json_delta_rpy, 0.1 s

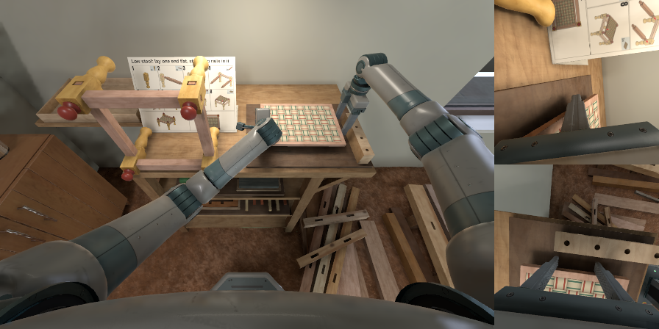R 770 -405 51, 1 0 -100, -100 1 -1, 90. L 779 -49 58, 81 7 -58, 58 4 82, 0. Base. Head 0 54. Camera 134 -3 650, 58 0 -82, 0 -100 0

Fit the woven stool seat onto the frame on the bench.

{"right": {"position": {"x": -11.4, "y": 6.6, "z": 9.1}, "rotation": {"roll": 0.2, "pitch": -2.0, "yaw": 0.0}}, "left": {"position": {"x": -12.1, "y": 6.6, "z": 9.1}, "rotation": {"roll": 0.0, "pitch": -1.0, "yaw": 0.1}}}
